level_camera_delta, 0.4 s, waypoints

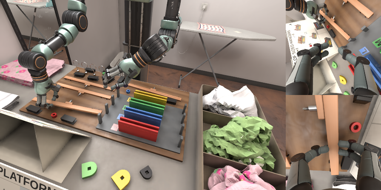R -417 540 539, 0 100 0, -16 0 -99, 18, tips 0 -18 128, 12 18 130, -12 18 129. L -110 372 493, -72 69 -10, 63 70 33, 23, tips 0 21 145, 12 -20 146, -12 -20 146. Base. Camera 1397, 4 64 76, 100 -6 0

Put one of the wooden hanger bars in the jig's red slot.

R514407498503506495485t500511494i500489495m500490496 L500500500500500500501t500500500i500500500m500500500
